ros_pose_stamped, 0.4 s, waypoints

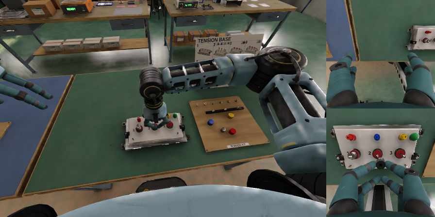R 367 -10 127, 0 -1 -100, 1 -100 1, 15, tips 19 -15 130, 19 15 131, -19 8 128, -19 -7 128. L 378 363 310, 0 0 -100, 0 -100 0, 112, tips 19 66 131, 19 -66 131, -19 -66 131, -19 66 131. Base. Camera 126 -7 568, 57 -8 -82, -13 -99 0
right_pose: {position: {x: 0.3669, y: -0.0104, z: 0.1266}, orientation: {x: 1.000, y: 0.005, z: -0.002, w: 0.006}}
right_gripper: {position: 0.0145}
right_thumb: {thumb_x: 0.0186, thumb_y: -0.0152, thumb_z: 0.1302}
right_index: {index_x: 0.0186, index_y: 0.0155, index_z: 0.1306}
right_middle: {middle_x: -0.0186, middle_y: 0.0080, middle_z: 0.1279}
right_ring: {ring_x: -0.0186, ring_y: -0.0072, ring_z: 0.1278}
left_pose: {position: {x: 0.3785, y: 0.3634, z: 0.3102}, orientation: {x: 1.000, y: 0.000, z: -0.001, w: 0.000}}
left_gripper: {position: 0.1117}
left_thumb: {thumb_x: 0.0186, thumb_y: 0.0661, thumb_z: 0.1310}
left_index: {index_x: 0.0186, index_y: -0.0661, index_z: 0.1310}
left_middle: {middle_x: -0.0186, middle_y: -0.0661, middle_z: 0.1310}
left_ring: {ring_x: -0.0186, ring_y: 0.0661, ring_z: 0.1310}
base: {forward: 0.0000, left: 0.0000, turn_left: 0.000}

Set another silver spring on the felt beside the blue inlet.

right_pose: {position: {x: 0.3707, y: -0.0002, z: 0.1139}, orientation: {x: 1.000, y: 0.004, z: 0.001, w: -0.001}}
right_gripper: {position: 0.0000}
right_thumb: {thumb_x: 0.0186, thumb_y: -0.0097, thumb_z: 0.1285}
right_index: {index_x: 0.0186, index_y: 0.0066, index_z: 0.1272}
right_middle: {middle_x: -0.0186, middle_y: 0.0070, middle_z: 0.1279}
right_ring: {ring_x: -0.0186, ring_y: -0.0070, ring_z: 0.1275}
left_pose: {position: {x: 0.3782, y: 0.3619, z: 0.3105}, orientation: {x: 1.000, y: 0.000, z: -0.001, w: 0.000}}
base: {forward: -0.0001, left: -0.0002, turn_left: 0.000}
